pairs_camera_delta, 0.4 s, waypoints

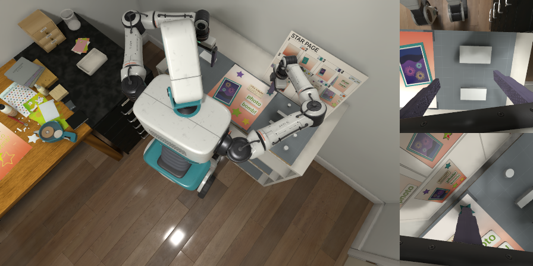R 401 -237 1256, -2 32 95, -5 95 -32, 0. L 7 -397 1186, -1 31 95, -87 -47 15, 128. Base. Camera 1152, 1 -32 -95

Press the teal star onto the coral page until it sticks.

R: position x=+0 y=+2 z=+7 grip=+1 | base forward=+0 left=+0 turn_left=+0.0
